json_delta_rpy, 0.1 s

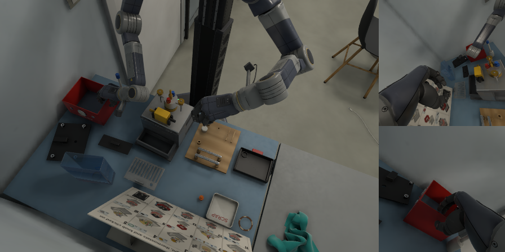R 481 -209 100, 6 -36 -93, 16 -92 36, 25, tips 15 27 124, 24 67 126, 7 66 125, -10 40 66, -22 39 60. L 459 272 381, 14 -22 -97, -55 79 -26, 19, tips 15 -30 124, 23 -64 125, 6 -64 126, -10 -40 66, -21 -39 59. Base. Camera 842 428 1068, -42 -23 -88, -53 85 4

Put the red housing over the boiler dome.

{"right": {"position": {"x": 0.1, "y": -0.3, "z": -0.6}}}
